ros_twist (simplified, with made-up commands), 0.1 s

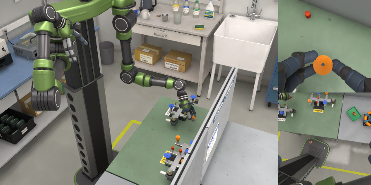R 234 -232 1605, 32 22 -92, 47 -88 -5, 126, tips 0 -75 146, 12 74 147, -12 74 147. L 529 343 962, 38 24 -89, 52 -86 0, 17, tips 0 16 145, 12 -18 147, -12 -18 146. Base. Camera 1282 -936 2285, -55 57 -61, 74 67 -3

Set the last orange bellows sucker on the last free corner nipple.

right_twist: {linear: {x: 0.000, y: 0.000, z: 0.000}, angular: {x: 0.00, y: 0.00, z: 0.00}}
right_gripper: {position: 0.126}
right_thumb: {thumb_x: 0.000, thumb_y: 0.000, thumb_z: 0.000}
right_index: {index_x: 0.000, index_y: 0.000, index_z: 0.000}
right_middle: {middle_x: 0.000, middle_y: 0.000, middle_z: 0.000}
left_twist: {linear: {x: -0.131, y: 0.030, z: 0.072}, angular: {x: 0.01, y: 0.11, z: 0.63}}
left_gripper: {position: 0.002}
left_thumb: {thumb_x: 0.000, thumb_y: 0.000, thumb_z: 0.000}
left_index: {index_x: 0.000, index_y: 0.000, index_z: 0.000}
left_middle: {middle_x: 0.000, middle_y: 0.000, middle_z: 0.000}
cmd_vel: {linear: {x: 0.000, y: 0.000}, angular: {z: 0.00}}
